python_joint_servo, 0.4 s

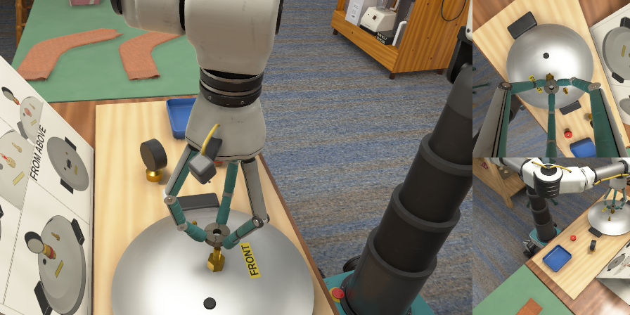R joints 82 7 -94 71 -96 82 -51, 531 112 982, 0 0 -100, 42 -91 0, 27, tips 0 -19 199, 17 10 198, -18 12 199. Torso joints 492. Camera 659 435 1380, -32 -72 -62, -94 34 8
arm.servo_j([1.433, 0.127, -1.647, 1.232, -1.678, 1.435, -0.892])
arm.gripper.move(0.027)
arm.move_thumb(0.000, -0.019, 0.199)
arm.move_index(0.017, 0.010, 0.198)
arm.move_middle(-0.018, 0.012, 0.199)
torso.move(0.492)

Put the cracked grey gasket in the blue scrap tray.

arm.servo_j([1.456, 0.355, -1.648, 1.479, -1.672, 1.448, -0.875])
arm.gripper.move(0.013)
arm.move_thumb(0.000, -0.002, 0.193)
arm.move_index(-0.002, -0.001, 0.191)
arm.move_middle(0.002, -0.002, 0.191)
